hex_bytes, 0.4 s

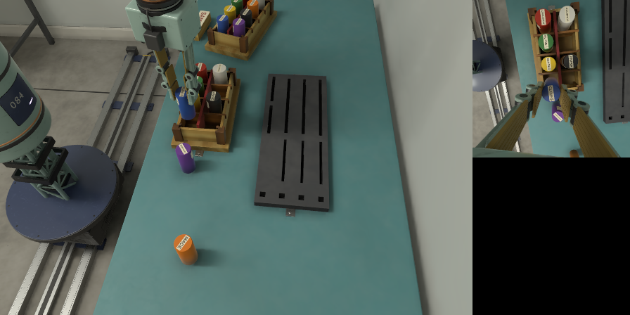R -165 621 642, 0 100 0, 93 0 -37, 37. Camera 775, -4 82 58, 100 5 0

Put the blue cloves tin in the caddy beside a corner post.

8018039817FD80181FD16
